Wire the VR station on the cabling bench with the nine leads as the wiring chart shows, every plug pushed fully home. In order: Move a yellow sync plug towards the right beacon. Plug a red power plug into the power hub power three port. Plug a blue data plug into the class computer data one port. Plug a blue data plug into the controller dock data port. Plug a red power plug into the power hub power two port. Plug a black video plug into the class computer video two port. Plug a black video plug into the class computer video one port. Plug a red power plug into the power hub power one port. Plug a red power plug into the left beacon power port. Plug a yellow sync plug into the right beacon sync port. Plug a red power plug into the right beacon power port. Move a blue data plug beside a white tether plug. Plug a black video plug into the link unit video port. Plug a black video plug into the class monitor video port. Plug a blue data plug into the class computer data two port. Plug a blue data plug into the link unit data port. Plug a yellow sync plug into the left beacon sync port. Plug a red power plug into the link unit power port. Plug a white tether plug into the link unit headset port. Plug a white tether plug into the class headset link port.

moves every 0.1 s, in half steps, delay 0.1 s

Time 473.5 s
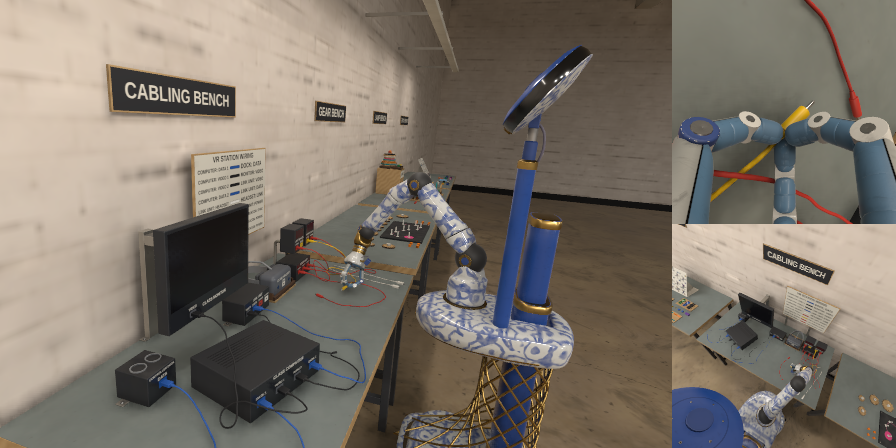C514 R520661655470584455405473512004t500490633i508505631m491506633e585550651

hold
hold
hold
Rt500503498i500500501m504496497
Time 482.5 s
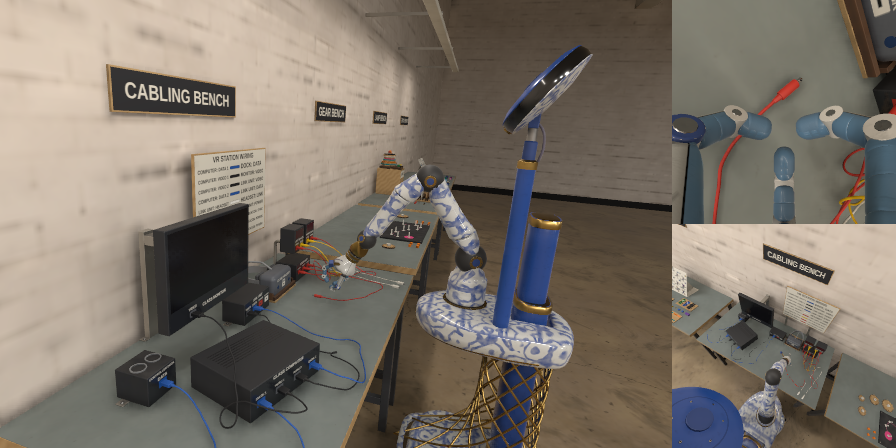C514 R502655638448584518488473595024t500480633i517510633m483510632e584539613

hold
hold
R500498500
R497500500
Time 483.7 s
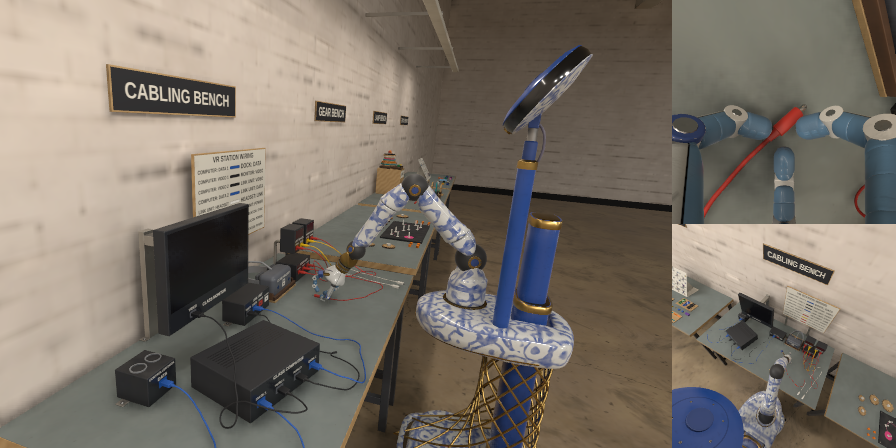C514 R494666639449584518488473595024t500480633i517510633m483510632e573548616

R500514500
R500510500
R501510501
hold
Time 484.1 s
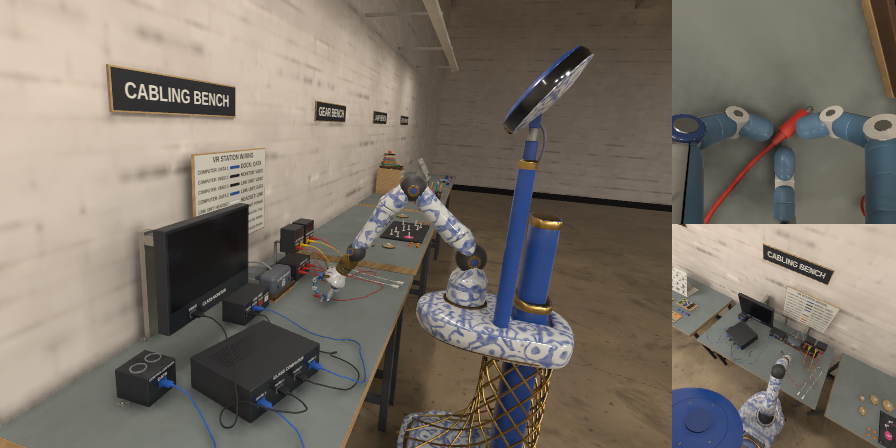C514 R494668639448584517488473596023t500481632i517510633m483511632e572549618

Rt500498502
Rm499499501
Rt500501502i497499500m501498501
R501506501t500504501i495498500m503497501
R501502501t500505500i495497500m504497500
Rt500505500i495497500m504497500
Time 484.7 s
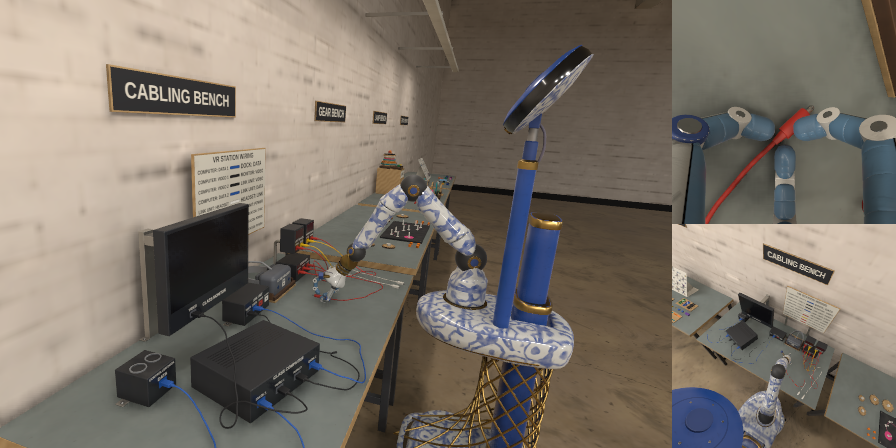C514 R494668639449584517488474596018t500484633i514508633m485509633e572549618

Rt500504500i495497500m504497500
Rt500504500i499500500m504497500
Rt500504500i500500499m504497500
Rt500502500m505497500
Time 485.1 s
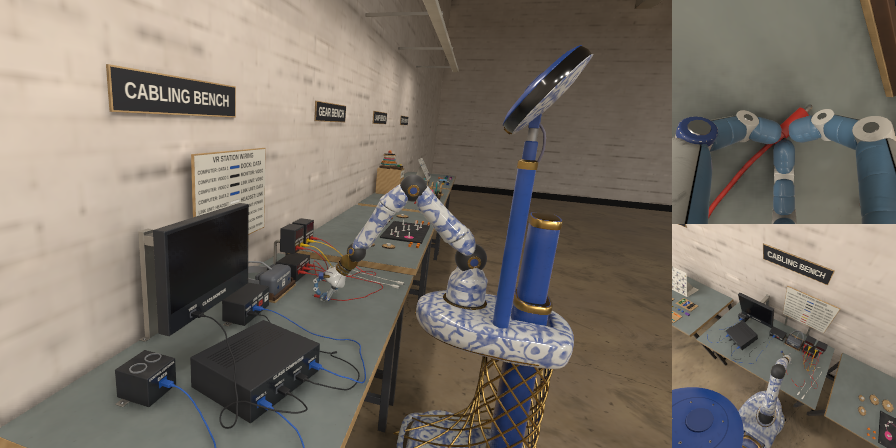C514 R494668639448584517488473595008t500489633i512507633m490506633e572549618

R501500501t500500499i499499499m501499499
R500494500t500502498i496498498m503498497
R500486500t500504497i495497497m504497495
R500478500t500503498i496498498m503497497
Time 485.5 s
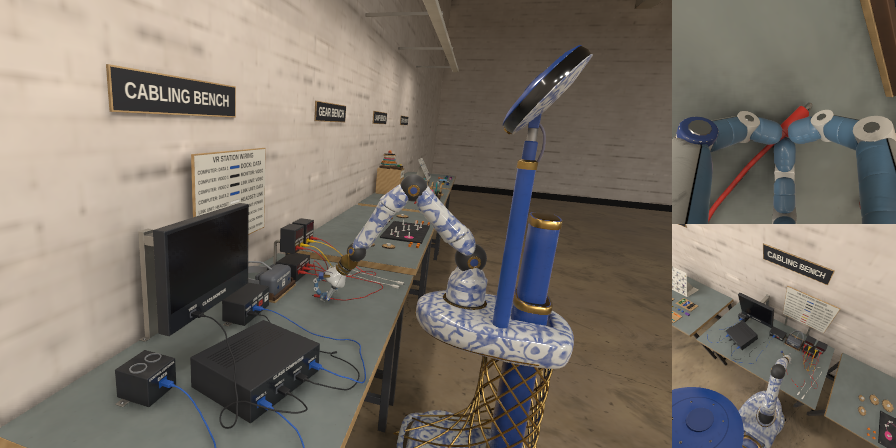C514 R494667640448584518488473595005t500490632i510506631m492506633e573548617

R500474500t500504498m504497497
R500472500i498499499m504496497
R500476500t500502499i500500501m502497498
R500488500m503497498
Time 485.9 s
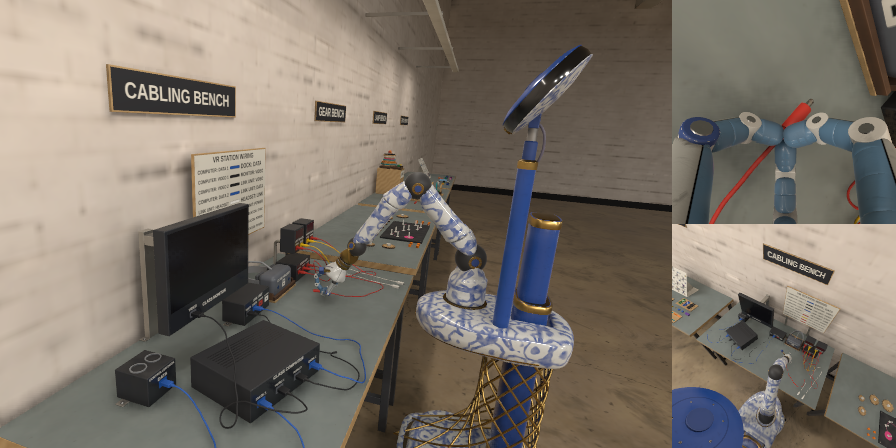C514 R494662639448584517488473595003t500491632i507504630m492506632e575546615

R500496500
Rt500503499i499499500
Rt500502499
R500496500t500503498i498499499m504496497
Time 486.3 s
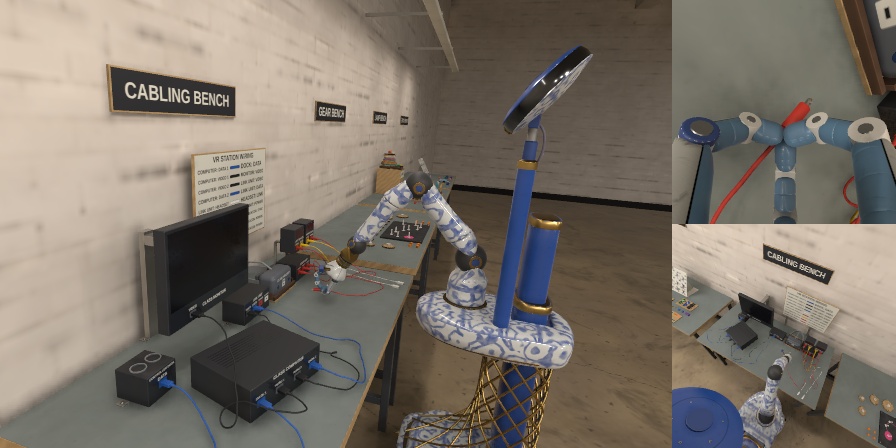C514 R494661639449584518488473595003t500491632i507504631m492506633e576545614

R497476497t500507495i493496495m509493492
R492456488499502501500t500510494i491495493m512491490
R478450463498502504500t500510493i491495493m513491489
R461456438498504504500t500511493i491495493
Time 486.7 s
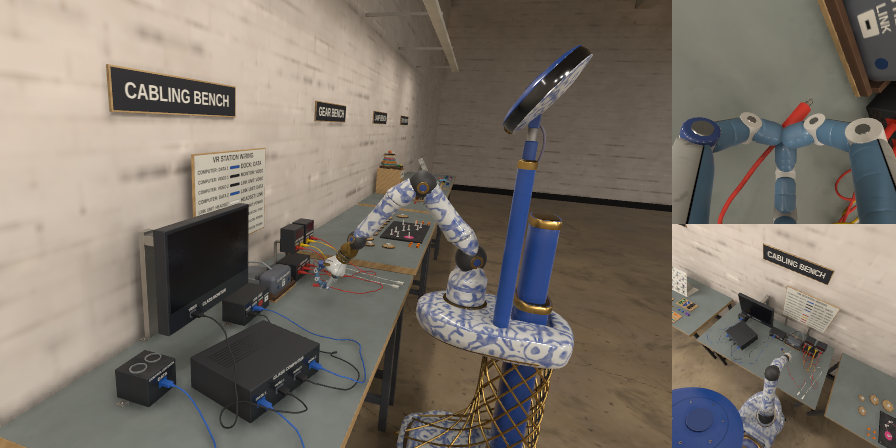C514 R493654637448584517489473596001t500491632i506503630m492506633e578543610

R453470424498504504500t500511492i490494492m514490488
R449484419500504506500t500512492i489494491m515489487
R448494418500504506500t500512491i488493490m516489486
R448500415500504506500m517488485
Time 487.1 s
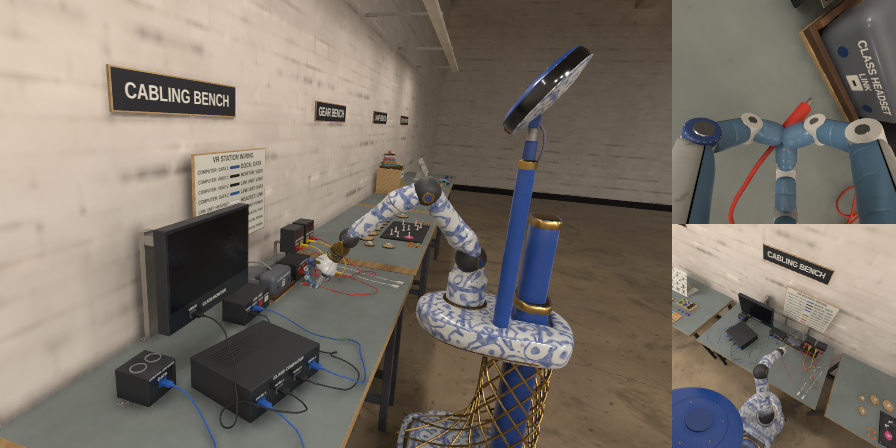C514 R482648621446582518492474596001t500492633i506504630m493507633e579547592

R448504418500504506500t500513490i487492489m517488484
R449508419500504506500t500514489i486492488m518487483
R450522421498504507500
R450534429498504507500t500515488i485491486m519487481
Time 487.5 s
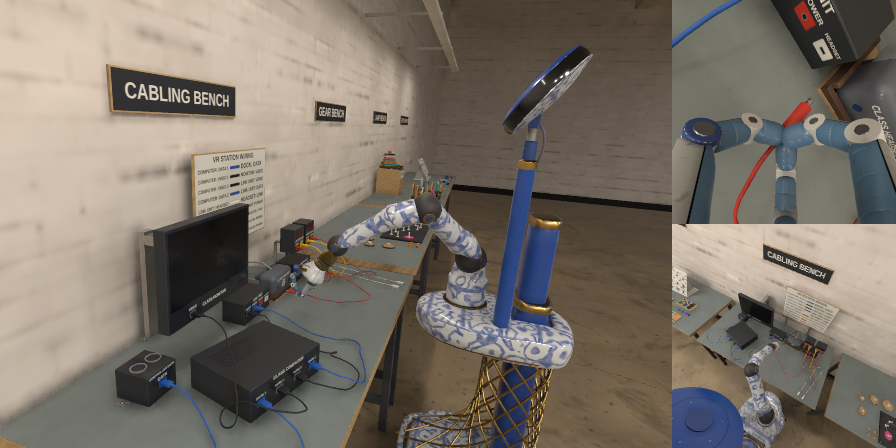C514 R471650602443580519496475597000t500492633i505504630m493506633e576558575

R449538455500504506500m520486481
R447536480500502506500t500516487i484490485m520486480
R455526500i484490484m521486479
R465514509t500517486i483490483m521485478
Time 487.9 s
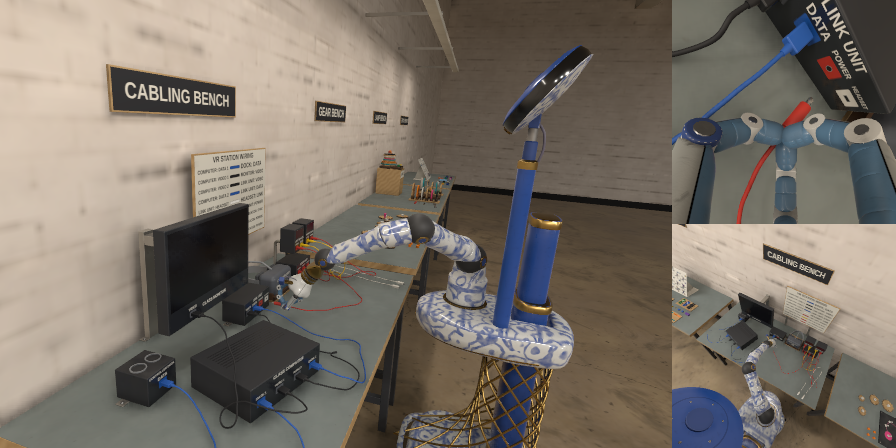C514 R459658593441579520500475597000t500492633i505503630m493506633e568575568

R482504510m522485477
Rt500518485i482489482
R500498503500500503500t500517486i483490483m522485478
hold
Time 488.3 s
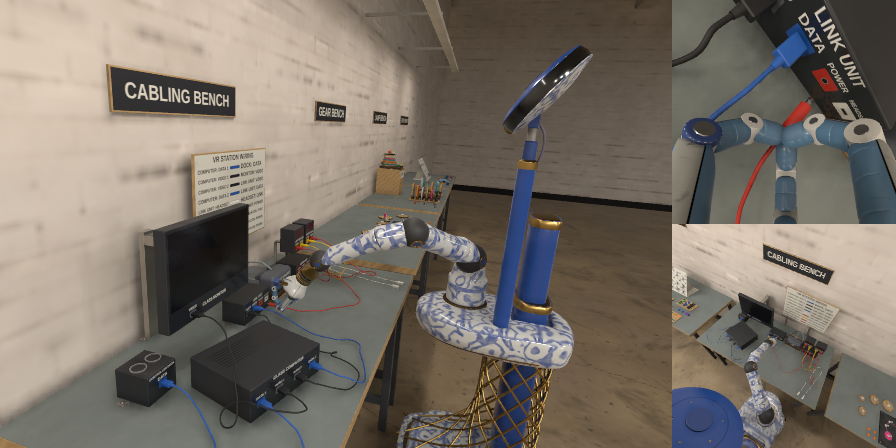C514 R457659594441578520500475597000t500492633i505503630m493507633e567577569

R500500500
R499500501
R491502502497502500500
R484502503496504498500
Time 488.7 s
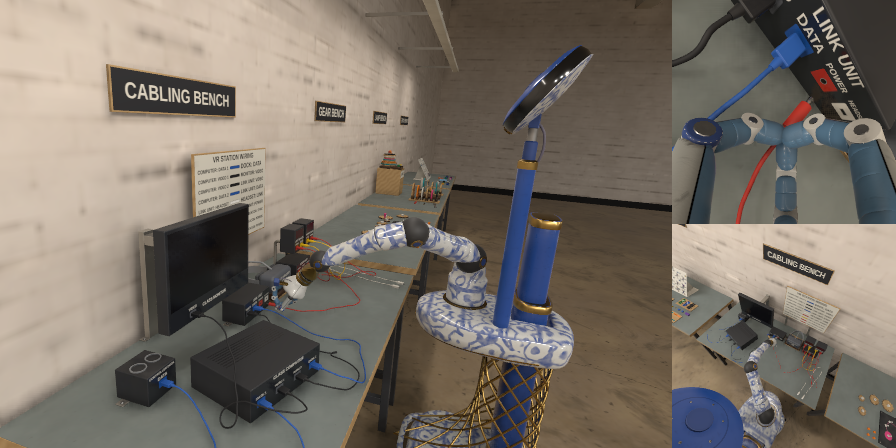C514 R456659595440578520500476597000t500492633i505503630m493507633e567577569

R483502505e487522504
R486500505499500499500
R490498504
hold
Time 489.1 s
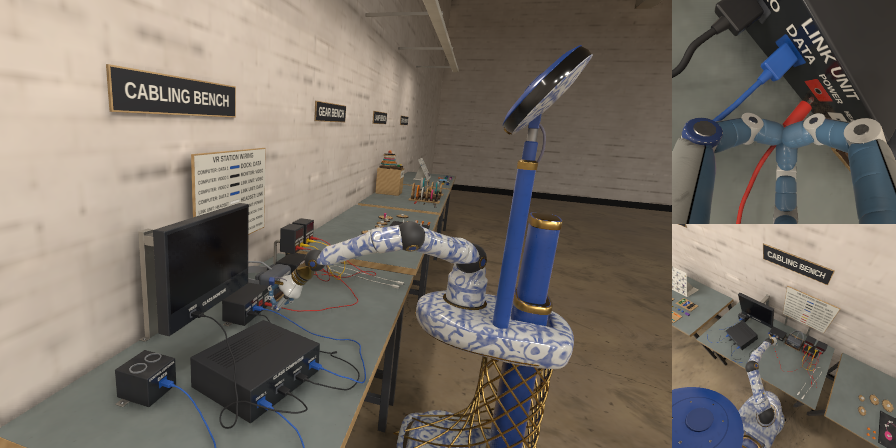C514 R453660596442579519501477597000t500492633i506503630m493507633e564581571

hold
hold
R496500501
R491500502499502499500
R490500504
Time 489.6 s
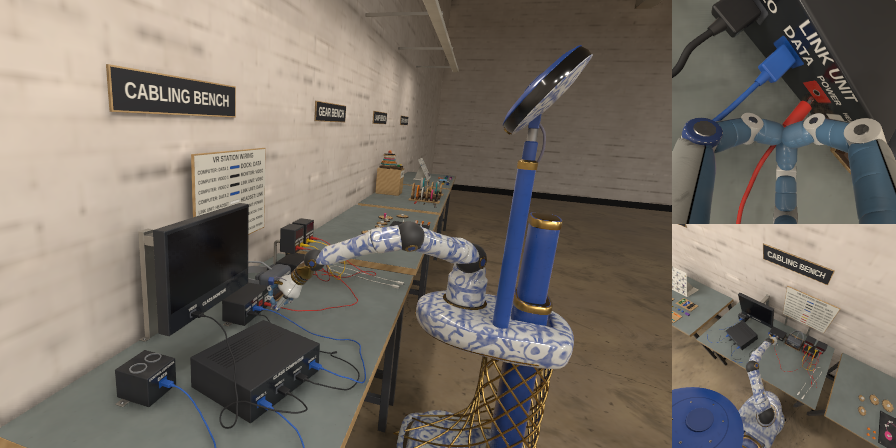C514 R452660596442579519501478597000t500492633i506503630m493507634e563581571

R490498504
R491498505
R491500505
R493500504t500519484i480488480m524484474
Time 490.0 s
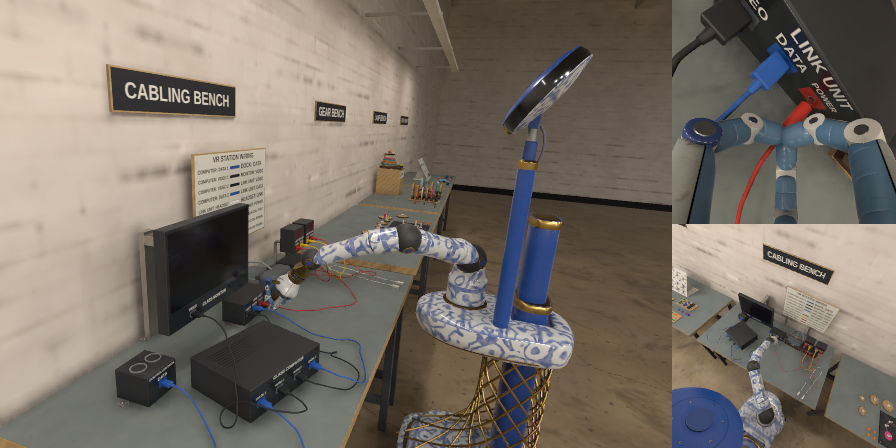C514 R450660596443580519502478598000t500492633i506503630m493506634e562583572

Rt500521481i478487476m526483470
Rt500523479i476486473m527482466
hold
hold
R491500505
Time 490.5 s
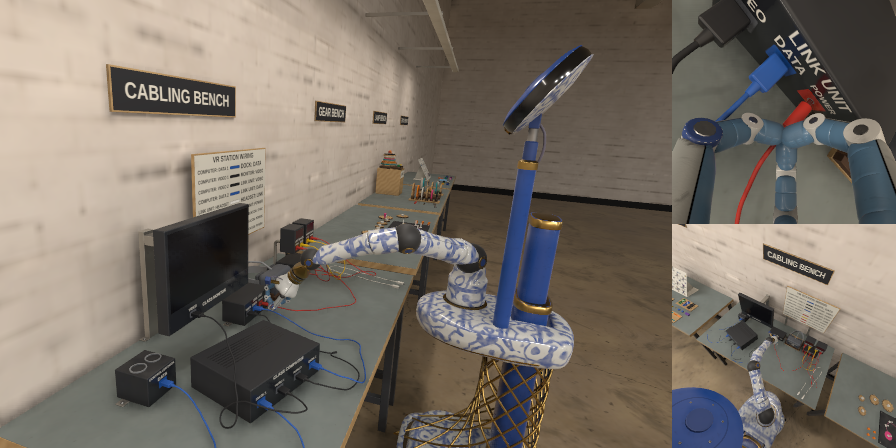C514 R450660596443580519502478598000t500492633i505503630m493506634e562583573

R488500508
R484498509
R484498509
R484500509
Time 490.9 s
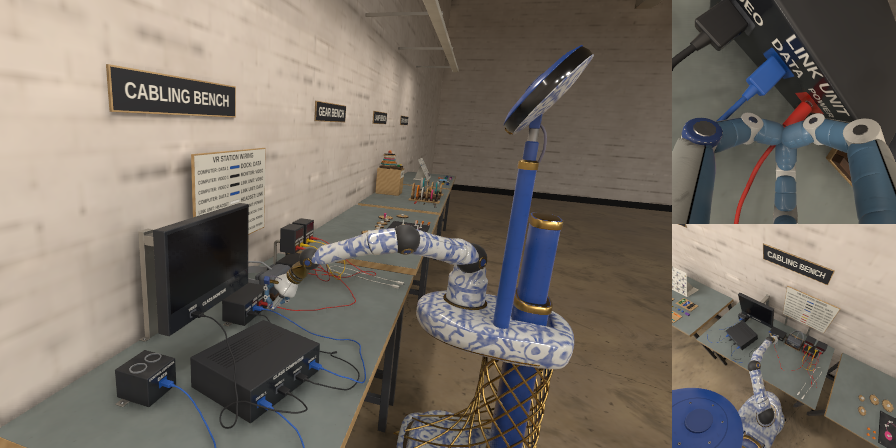C514 R449659597443580519502478598000t500492633i505503630m493506634e561584574

hold
Rm528482466
hold
R491498505
R497500503
R504500499
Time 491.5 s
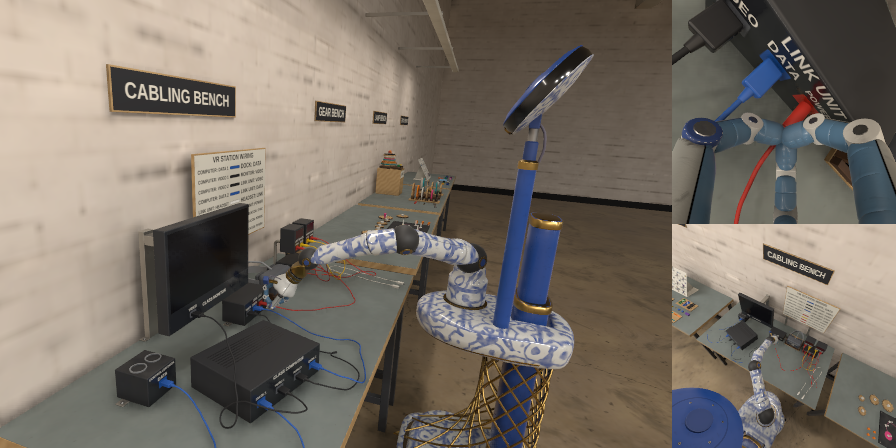C514 R448660597443580519502478598000t500492633i505503630m493506634e560585574

R504500499
Rt500522480i477487475m527482468
Ri477486474
Rt500523478i476486472m528481465
Ri476486473m528481466
R500500500t500516485i483490482m521485476
R496498501t500501494i498499495m505495491
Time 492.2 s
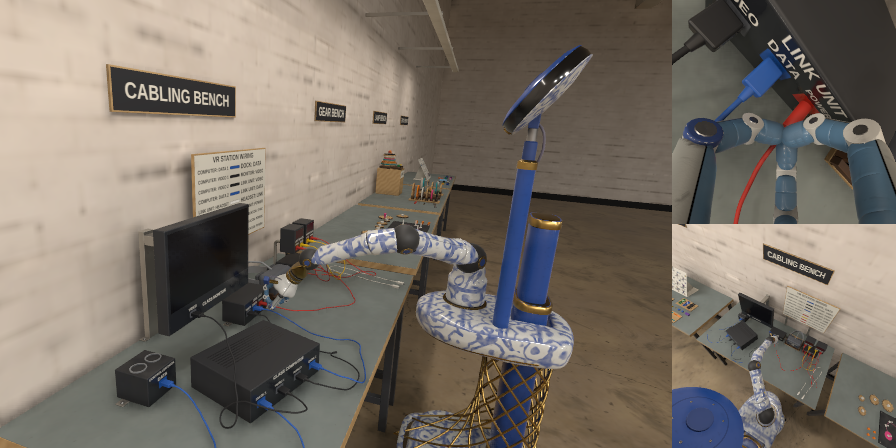C514 R448660597442579519502478598000t500492634i505504631m493507634e561584574

Rt500490499i510506501m491502498
R503494500t500488500i513507503m489504499
R519476494t500488502i511506504m488505501
R532456490500498500500t500495501i505503502m494503501
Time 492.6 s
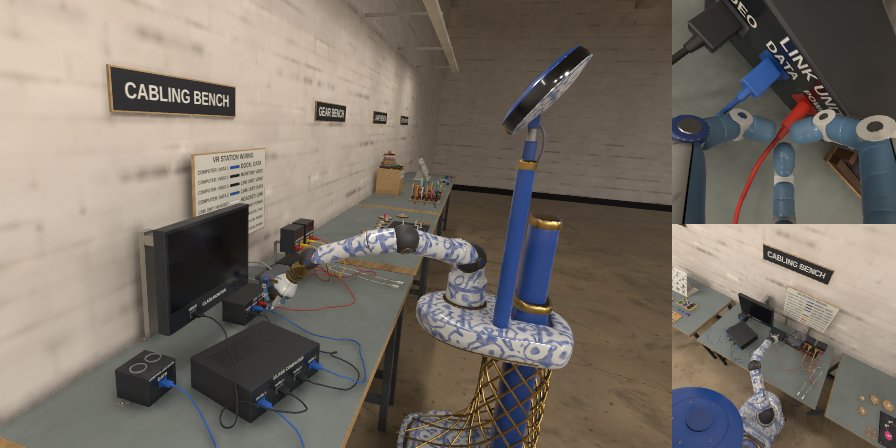C514 R449659597442580519502478598018t500482632i514508632m486508632e561584574

R541452498499486499500t500499500m499501501
R546456512500472497500t500501500
R551464524500466497500
R551470530500464497500t500501500
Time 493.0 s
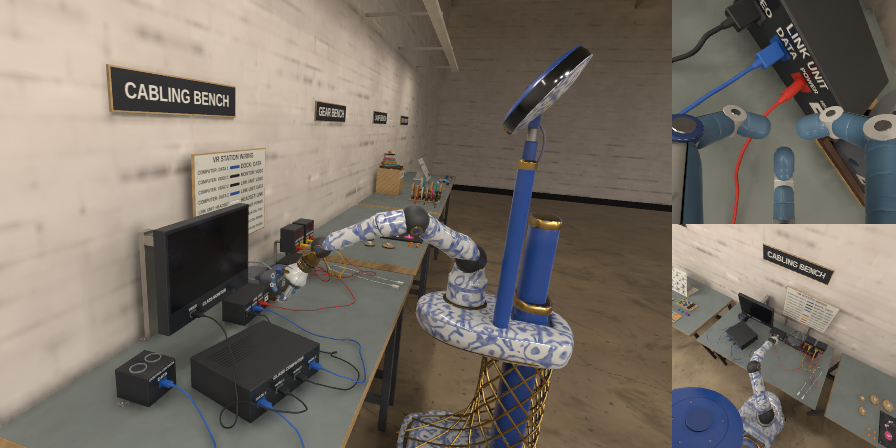C514 R458649598441580511488478597024t500479633i517510633m482510633e567568576

R550476535500462497500
R549480539501462499500
R549484542501460499500
R550488541500460497500
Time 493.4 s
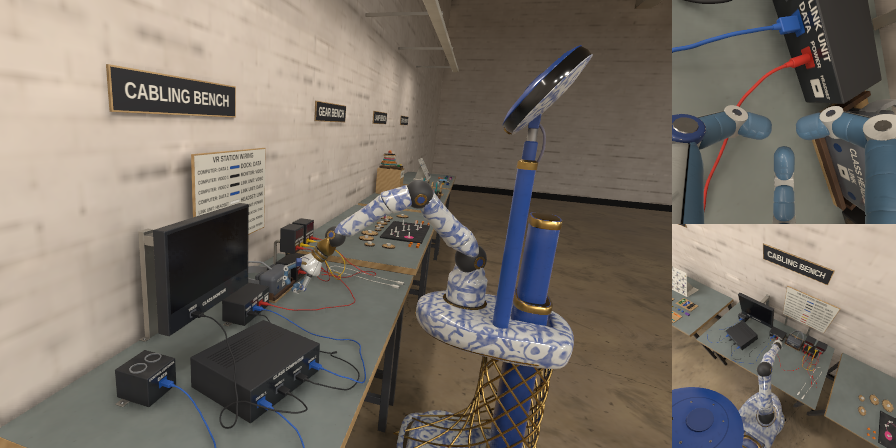C514 R469644605440580495462477589024t500480633i517510633m483510633e573550596

R550488544500462497500e525470585
R550492544500462497500e523478571
R550494541500460497500
R550496544499460499500
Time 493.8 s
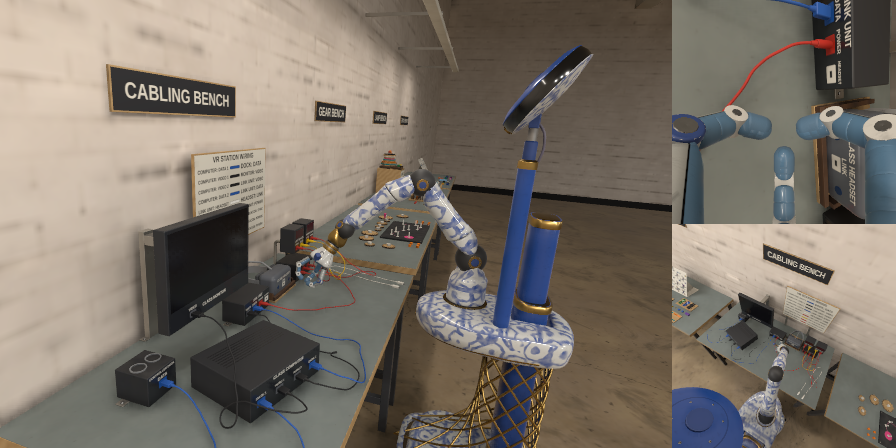C514 R480642614445581479437476574024t500480633i517510633m483510633e579543615

R550496544499462499500
R550496544500462497500
R550498544501462499500
R550500544501462499500
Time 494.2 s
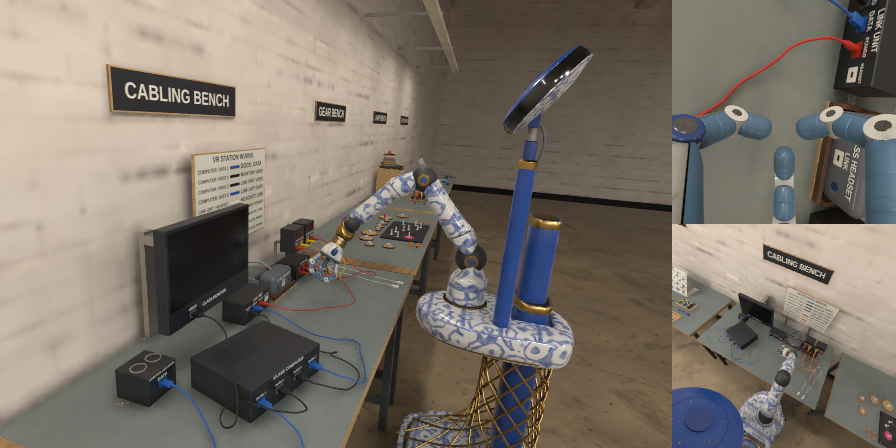C514 R491641622453581465419476553024t500480633i517510633m483510633e583541626

R549500542499462499500
R547500544499462499500
R549500545501462499500
R550500544501460499500
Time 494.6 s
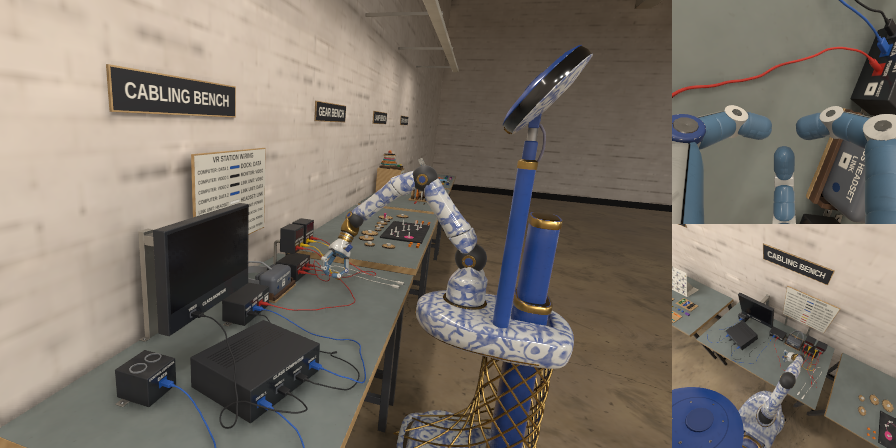C514 R502641631464581454407475528024t500480633i517510633m483510633e585542634

R550500541501460499500
R550502544501462499500
R550502544501462499500
R549502542500462500500
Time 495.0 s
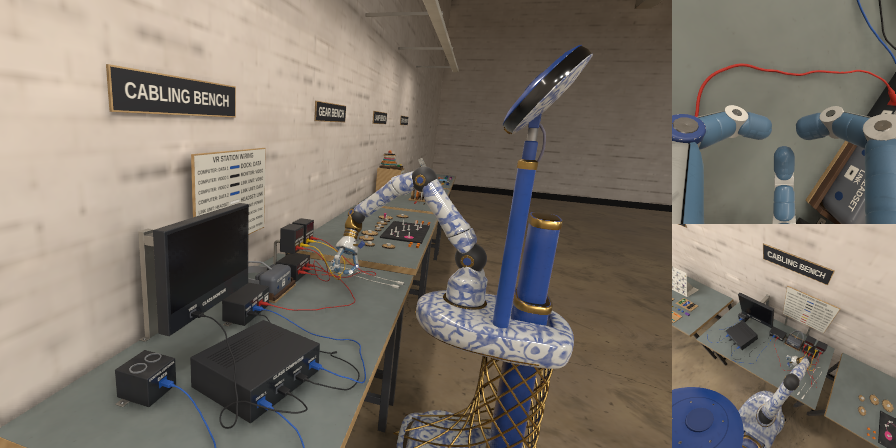C514 R513641640479582447403475500024t500480633i517510633m483510633e586543640

R549502542500462500500
R550502541501462499500
R549502539501462499500
R547502541501462499500
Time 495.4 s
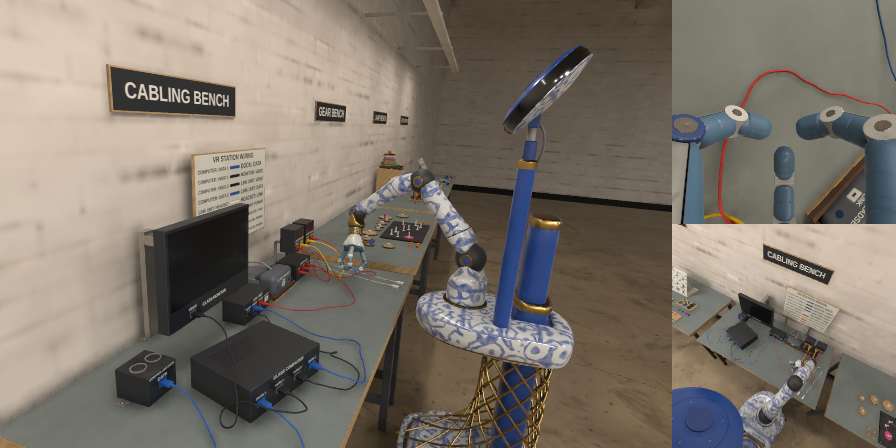C514 R525641649494583444408474472024t500480633i517510633m483510633e586546646

R549504542500462500500
R550504541500462500500
R549504539501462499500
R548506538501462499500
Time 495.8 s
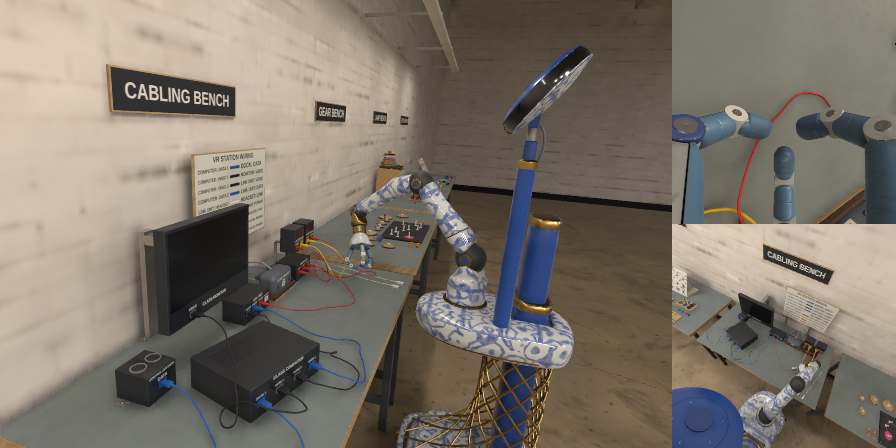C514 R536642658509583445420474447024t500480633i517510633m483510633e586548650

R548508538500462500500e494510508
R549510539500462500500
R548510538501462501500
R548512538501462501500
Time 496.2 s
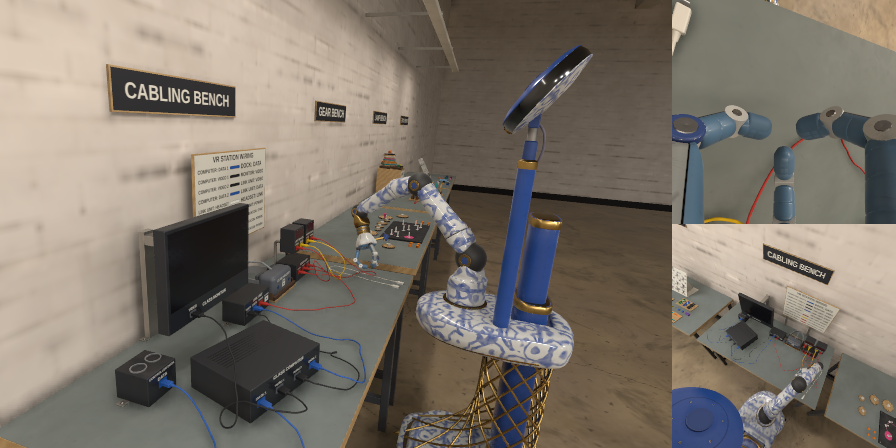C514 R548644668525583451441473424024t500480633i517510633m483510633e586551654

R548518535501462499500
R545522535501462499500
R545526535501462501500
R545530532501464501500
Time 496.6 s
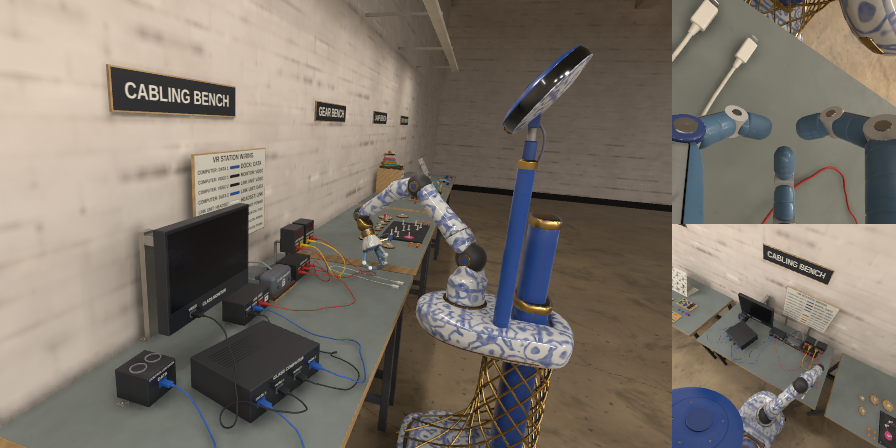C514 R557648676537583459462473412024t500480633i517510633m483510633e586552656

R538530525500468500500
R530528519500470500500
R521528508503478500500
R511524498503488500500
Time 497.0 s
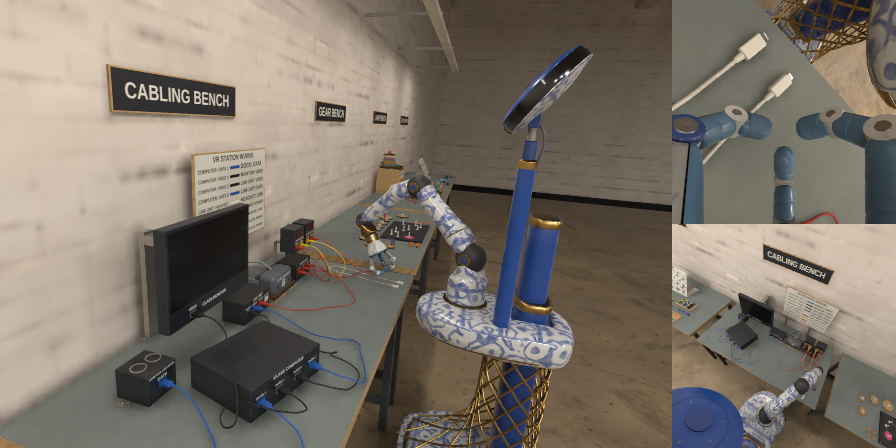C514 R565655681545584468484472405024t500480633i517510633m483510633e586553658

R504514496
R501504499500498500500
hold
hold
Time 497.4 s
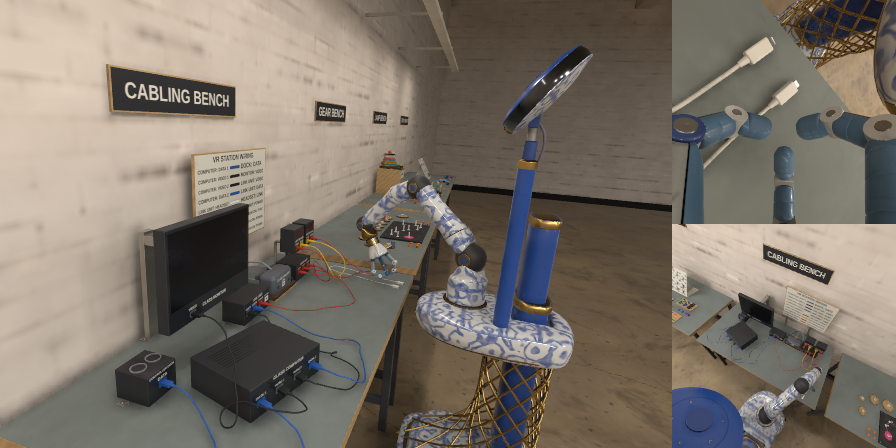C514 R566657681546584470488473405024t500480633i517510633m483510633e586553658

R510510499
R521522497500502500500
R527530494
R527530494
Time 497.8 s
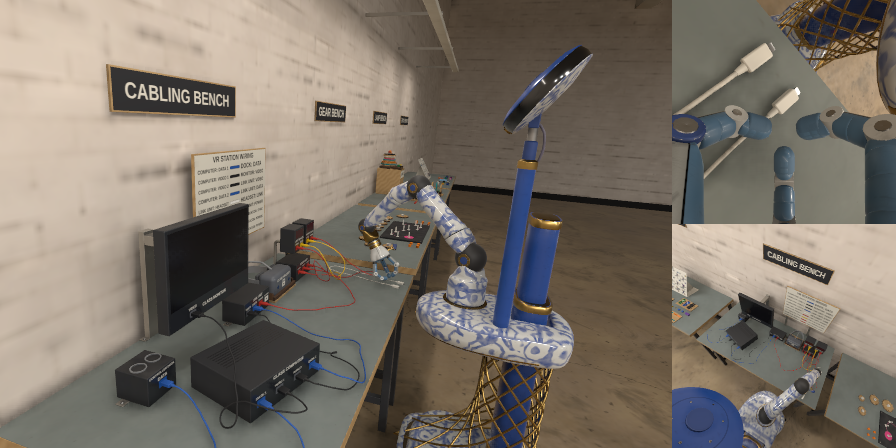C514 R570662680546584470487472405024t500480633i517510633m483510633e586554659

R517528495
R506522497
R500518500
R500516500
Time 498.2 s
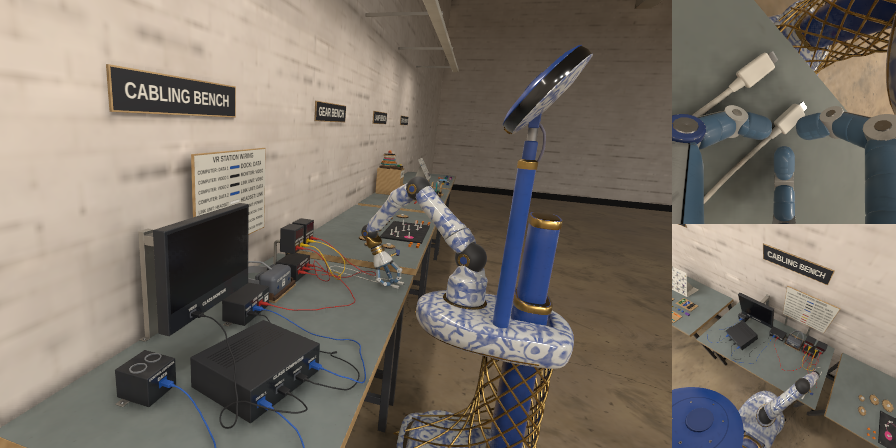C514 R573667679546584470487472405024t500480633i517510633m483510633e585556660

R500514500
R500510500
R500510500
Rm499499500
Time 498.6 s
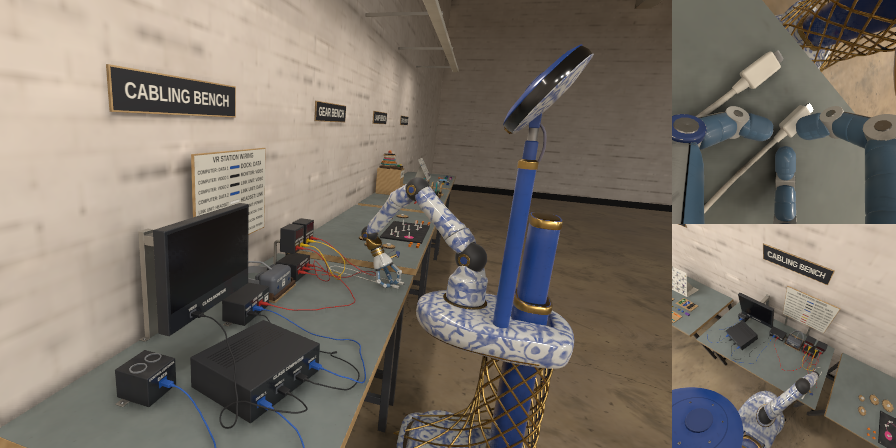C514 R573668680545584470487473404023t500482632i517510633m484511632e585556660

Rt500498501m499498500
Rt500497502
Rt500501502i498498500m501497501
R500506497t500504501i496497500m503496500
R502502496i496497500
Rt500504500i495498500m504496500
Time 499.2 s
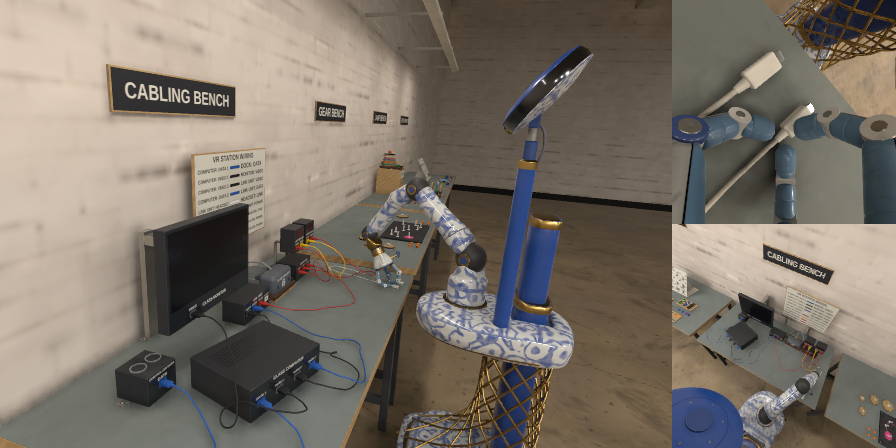C514 R572668680545584471487474404017t500484632i515508633m486509632e585556660

Rt500504500i495498500
Rt500504500i495498499m504497500
Rt500504500i495497500m504497500
Rt500502500i500499500m504497500
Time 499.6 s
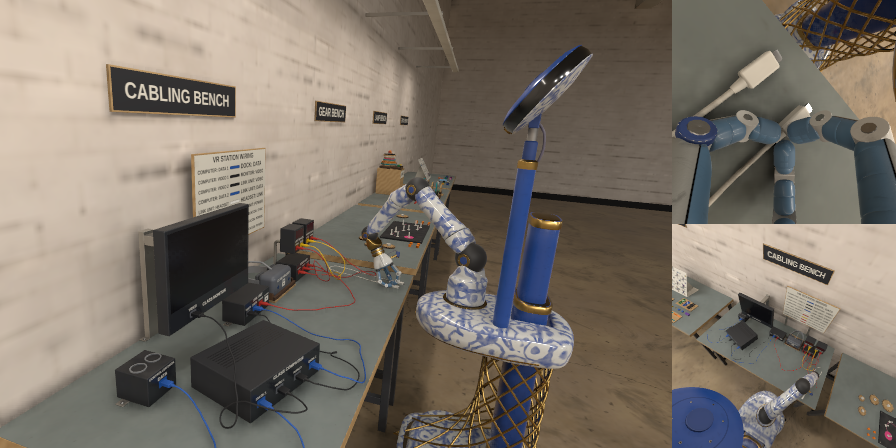C514 R573668679545584470487473405007t500489632i510506633m490506632e585556660

R499500499t500500499i499499500m500500499
R500494500t500502498i496498497m503498497
R501486499t500504497i495497496m504497496
R501478499
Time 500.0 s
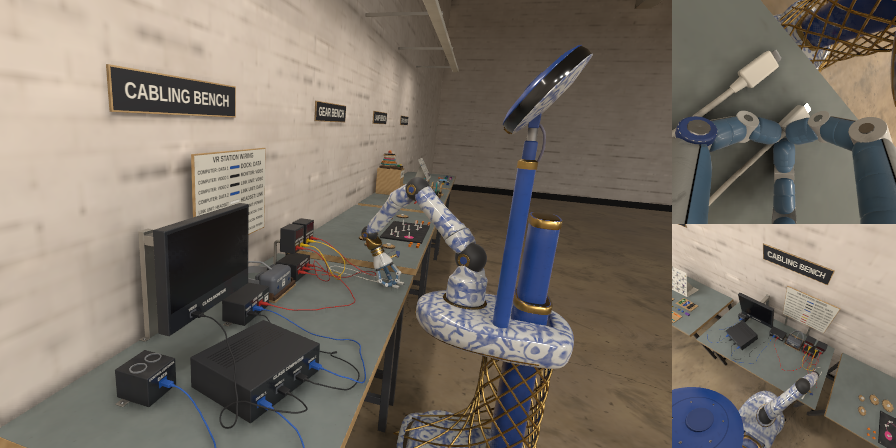C514 R573667679545584470487473405004t500489632i507504631m491506632e586555660

R500474500t500502499i499499499m503498498
R499474501t500502499i499499500
R500478500t500503498i498499499m504497497
R500486500t500502499i499500500m503498498
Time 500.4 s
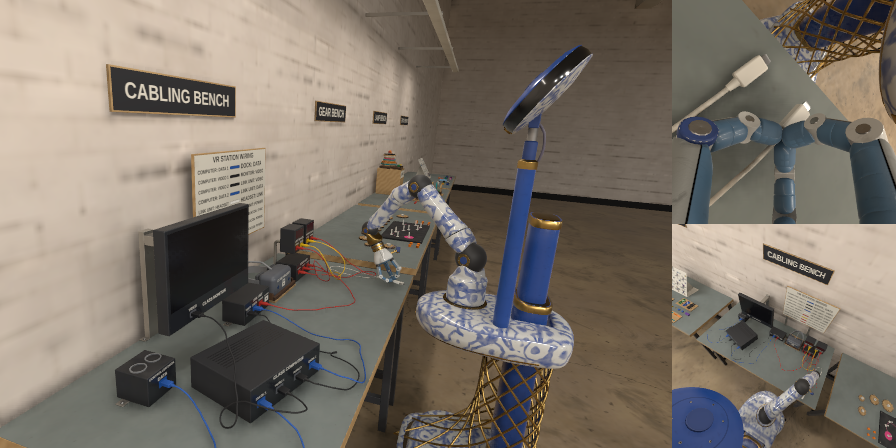C514 R573662679545584470487473405003t500490632i506503630m491506632e587553658

Ri499499500m504497498
Rt500503498i498499499m504497497
Rt500504498m505497497
R501498499t500505497i496498497m507495495
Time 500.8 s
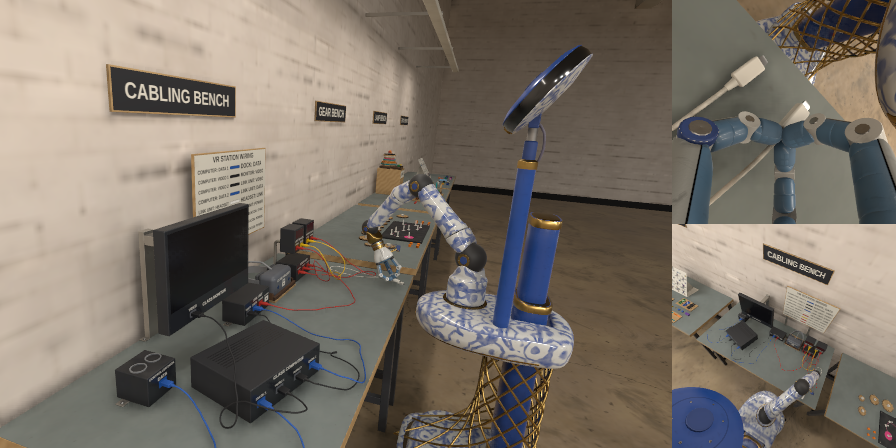C514 R573661679545584470487473405002t500490632i506503630m492505632e588552658

R500490500494502503500t500509494i492495494m511493491
R500482500490502507500i491495493m512492490
R501484501481502512500t500510493i491495493
R501490504474502516500i490494493m513491489
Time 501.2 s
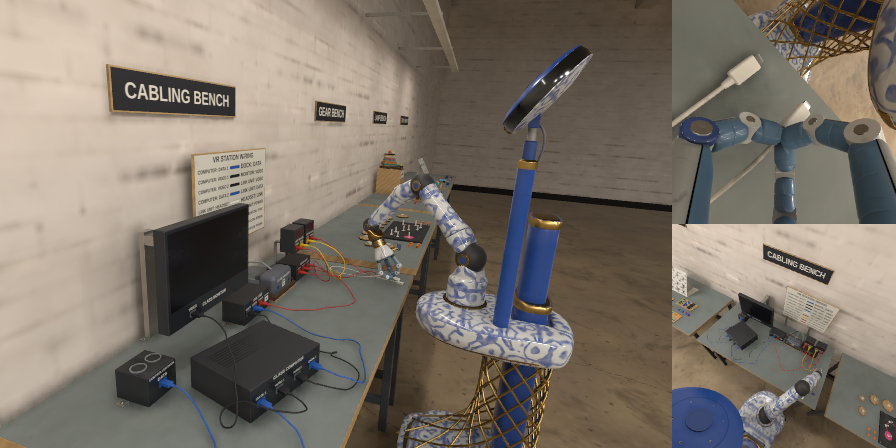C514 R572658679542583465487467406001t500490632i505503630m492506633e589551659

R501494507471502515500t500511492i490494492m514491488
R500496506471502515500i489493491m515490487
R500498506469502517500t500512491i488493490
R498500507469504517500m516490486
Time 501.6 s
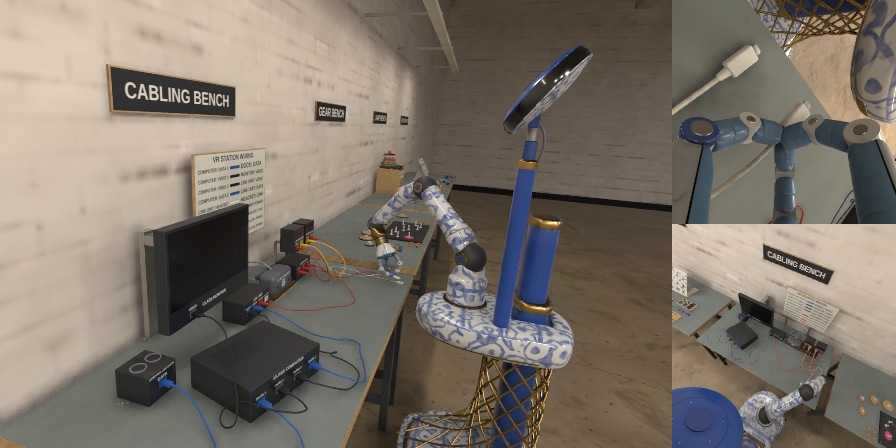C514 R572657680532578446491446416001t500490633i505503630m492506633e594555666

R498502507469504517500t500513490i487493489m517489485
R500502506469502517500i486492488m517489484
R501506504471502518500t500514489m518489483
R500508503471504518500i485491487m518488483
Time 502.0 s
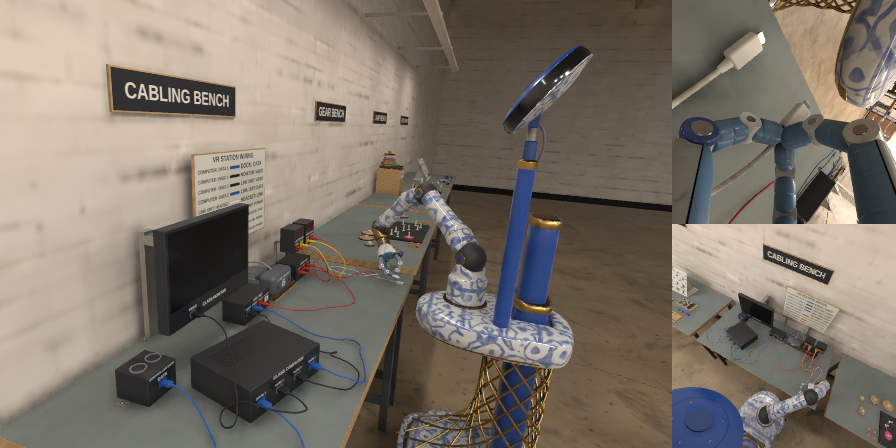C514 R572657681522567429498428431001t500490633i505503630m492506633e598562675

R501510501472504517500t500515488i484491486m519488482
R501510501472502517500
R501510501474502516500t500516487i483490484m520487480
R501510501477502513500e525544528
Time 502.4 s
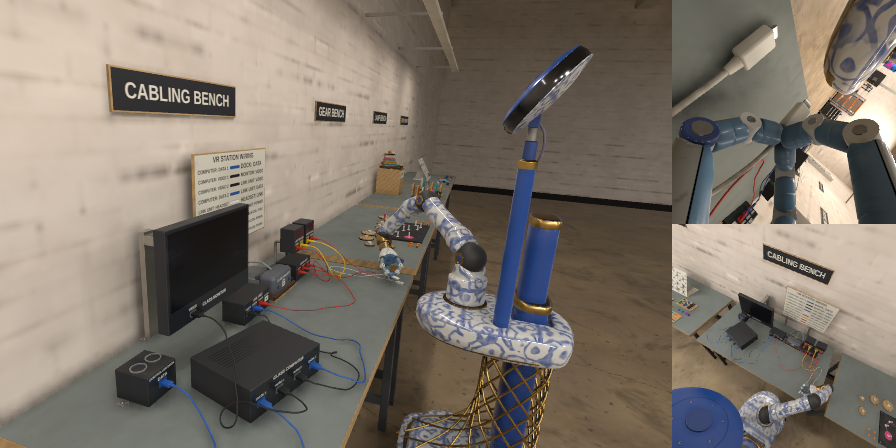C514 R571658681513552416507415448000t500491633i505503630m492506633e601572683

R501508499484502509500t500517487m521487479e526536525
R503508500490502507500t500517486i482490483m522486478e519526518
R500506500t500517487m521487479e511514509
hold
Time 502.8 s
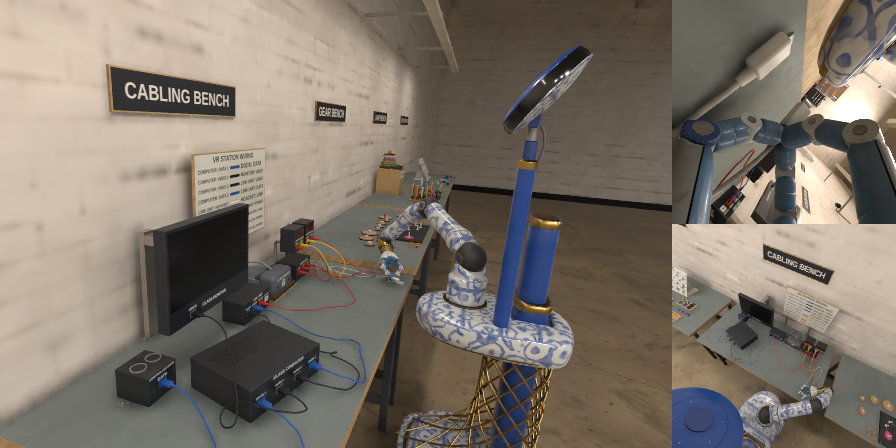C514 R572660681509544410512410458000t500491633i505503630m492506633e606580689

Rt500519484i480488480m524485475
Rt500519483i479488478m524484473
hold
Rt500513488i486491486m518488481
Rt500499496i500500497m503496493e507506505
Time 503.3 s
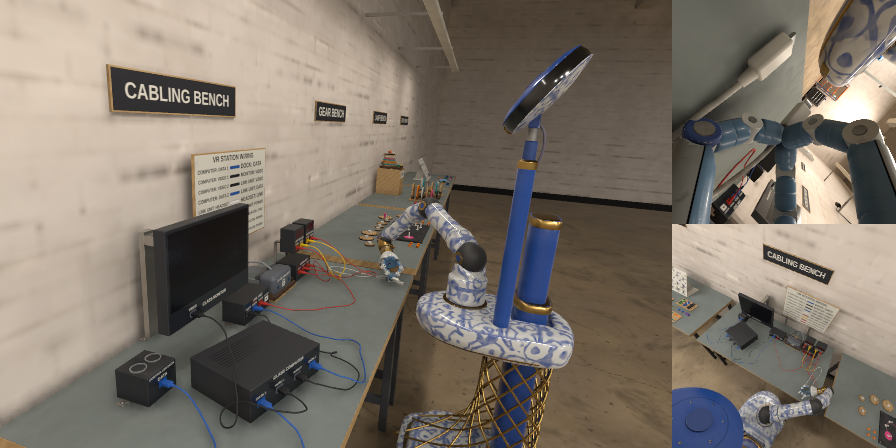C514 R572660681508544411512410457000t500491633i505503631m492506633e607580689

Rt500490501i511506502m492503499
Rt500488501i513508503m490504500
Rt500488501i512507503m489505501
Rt500489500i505503501m495503501
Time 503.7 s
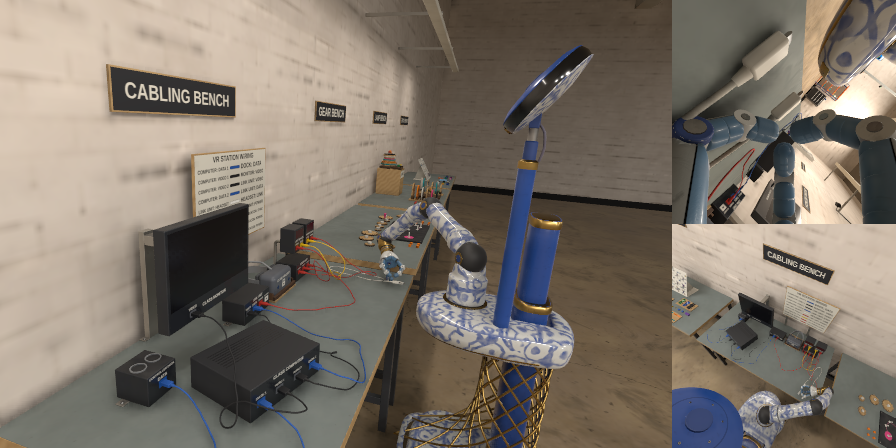C514 R572659680508544411512411457019t500484632i516509632m484509632e608580689

Rt500490500m499501500
hold
Rt500491502
R500504506e507514507
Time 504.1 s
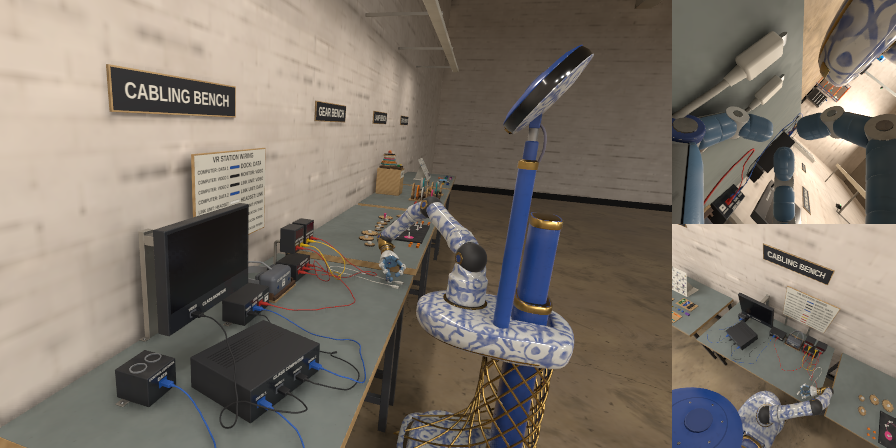C514 R572659680508545411513411456024t500481631i517510632m482510632e608579689

R500488506500500497500
R500472503505500493500t500494502
R499466499513498488500t500499501
R496470498524498484500t500505499
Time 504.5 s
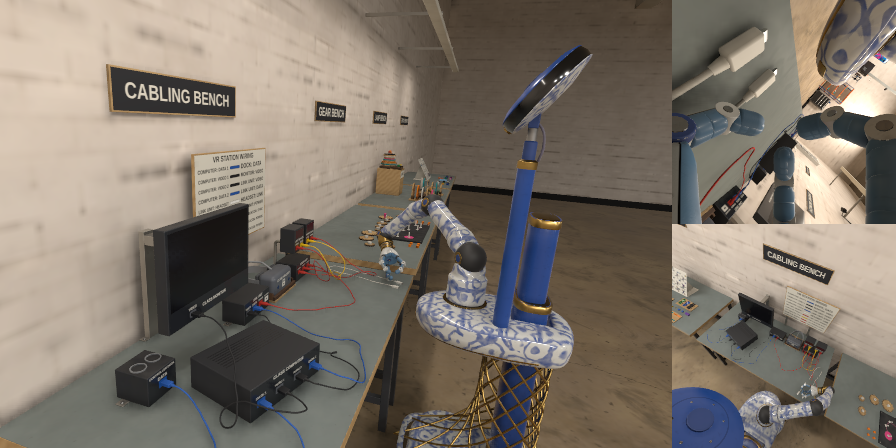C514 R572655681510548413510412453029t500474633i517510632m483510632e609577688

R494472500528498483500t500506499
R492474500528496483500t500505499
R487478501529496482500
R481482503529498482500
